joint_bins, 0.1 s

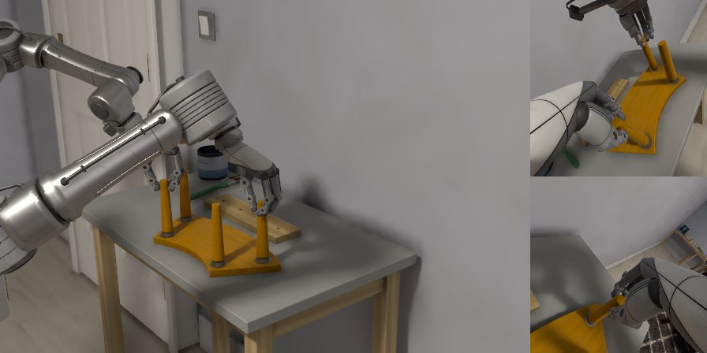R joints 116 47 -105 105 92 -94 140, 663 -163 148, 0 0 -100, 41 -91 0, 16, tips 16 36 134, 26 68 135, 6 67 135, -11 62 131. L joints 118 65 -105 112 -89 44 -136, 563 93 148, 1 0 -100, -87 50 0, 16, tips 16 -38 134, 24 -70 136, 6 -69 135, -11 -64 131. Torso joints 505. Base. Camera -197 -1369 745, 55 76 -34, 81 -59 -2

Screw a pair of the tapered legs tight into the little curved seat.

128 137 126 141 112 143 107 42 128 126 128 128 128 128 128 129 128 128 129 128 137 119 124 131 115 144 175 42 128 129 128 128 128 128 128 127 128 128 127 128 128 128 128 128
